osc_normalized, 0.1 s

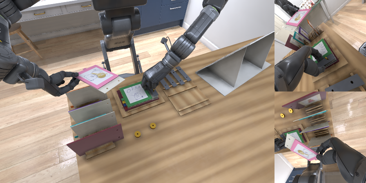R 468 -270 190, -61 71 -34, 22 -26 -94, 0, tips 16 40 124, 25 54 125, 7 54 125, -10 43 56, -22 42 51. L 467 25 37, 0 -4 -100, -9 99 -4, 20, tips 15 -29 124, 23 -64 125, 6 -64 125, -10 -41 59, -20 -38 55. Base. Camera 870 -165 556, -59 18 -79, 30 96 0

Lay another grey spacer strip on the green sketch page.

[0.000, 0.000, 0.000, 0.000, 0.000, 0.000, 1.00, 0.000, 0.000, 0.000, 0.000, 0.000, 0.000, 0.000, 0.000, 0.000, 0.000, 0.000, 0.000, 0.000, 0.000, 0.000, 0.000, 0.000, 0.000, 0.000, 0.000, 0.000, 0.57, -0.001, 0.014, 0.001, 0.001, -0.013, 0.000, 0.000, -0.013, 0.000, 0.000, 0.000, 0.000, -0.001, -0.005, -0.006, 0.000, 0.000, 0.000]
